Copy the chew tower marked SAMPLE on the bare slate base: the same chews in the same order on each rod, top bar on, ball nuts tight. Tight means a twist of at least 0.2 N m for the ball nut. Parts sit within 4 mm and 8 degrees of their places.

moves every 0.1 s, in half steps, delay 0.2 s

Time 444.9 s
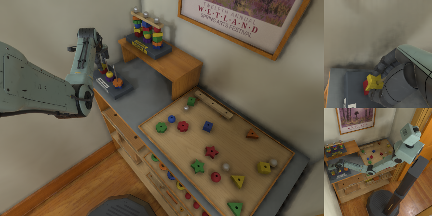C550 R415651453500600500489500599027t520533648i532578650m507579649r487552567e431599338

Rt500499500i500501500m500501500
Rt500497500i500503500m500503500
Rt500493500i499508500m501508500r500498503
Rt500491500i499510499m501511500r500497507
Rt500494500i499506499m501507500r500497508
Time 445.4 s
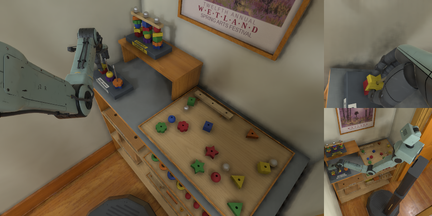C550 R415651453500600500489500599033t519530648i532582650m507582649r487552567e431599338

Ri499502500m501501500r500498508
hold
Rr500500503
Ri500499500r500500502
R500496500
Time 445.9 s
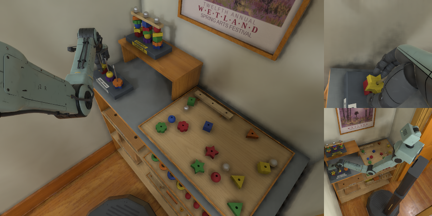C550 R415651453500600500489500599047t519523648i530590650m508589649r487548579e431599338

R500476500
R500452500
R500428500
R502412498
R509402491
R520406480
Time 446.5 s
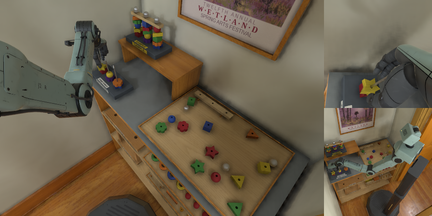C550 R415639453500600500489500599047t519523648i531589650m508589649r487548580e431598340

R543428463498502500500
R565452445498504500500
R578474433498504500500
R583484429498504500500
R581494429498504500500
